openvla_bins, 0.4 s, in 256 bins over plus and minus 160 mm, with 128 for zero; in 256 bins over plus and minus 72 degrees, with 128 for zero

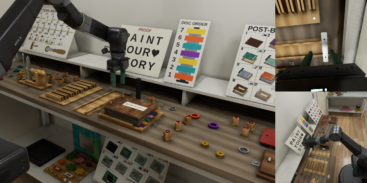R -93 -40 1190, -2 93 36, 55 -29 78, 60. Base. Camera 462, 2 -93 -37

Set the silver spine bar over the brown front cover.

128 130 128 128 128 127 138 128 128 128
